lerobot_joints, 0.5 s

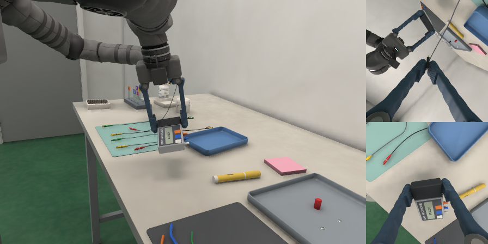R joints 85 21 -95 105 -136 94 -24, 506 9 109, 21 9 -97, 97 -14 20, 58. L joints 37 57 -44 90 -55 72 105, 540 195 196, 12 -98 -16, 84 19 -51, 4. Camera 411 -622 320, 19 93 -31, 98 -19 5
{"right_j1.pos": 85.5, "right_j2.pos": 20.6, "right_j3.pos": -95.0, "right_j4.pos": 105.1, "right_j5.pos": -136.0, "right_j6.pos": 93.9, "right_j7.pos": -24.2, "right_grip.pos": 47, "left_j1.pos": 37.5, "left_j2.pos": 57.0, "left_j3.pos": -43.7, "left_j4.pos": 89.8, "left_j5.pos": -55.2, "left_j6.pos": 71.9, "left_j7.pos": 104.9, "left_grip.pos": 3}

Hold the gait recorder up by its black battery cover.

{"right_j1.pos": 84.0, "right_j2.pos": 29.8, "right_j3.pos": -94.3, "right_j4.pos": 116.0, "right_j5.pos": -138.4, "right_j6.pos": 80.2, "right_j7.pos": -36.9, "right_grip.pos": 40, "left_j1.pos": 37.5, "left_j2.pos": 57.0, "left_j3.pos": -43.8, "left_j4.pos": 89.8, "left_j5.pos": -55.3, "left_j6.pos": 71.9, "left_j7.pos": 105.0, "left_grip.pos": 0}
